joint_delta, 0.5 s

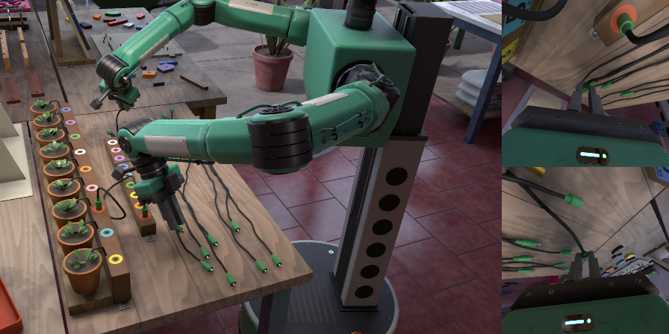R joints 97 14 -117 69 -95 99 -11, 697 -200 78, -3 -59 -81, 90 -37 24, 12. L joints 107 52 -124 101 -79 97 13, 507 385 80, -38 29 -88, -53 -85 -5, 13. Torso joints 592. Camera 465 1272 803, -11 -84 -54, -99 8 8

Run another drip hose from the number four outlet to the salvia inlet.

R563529531593435438658488 L574549545575484432588487
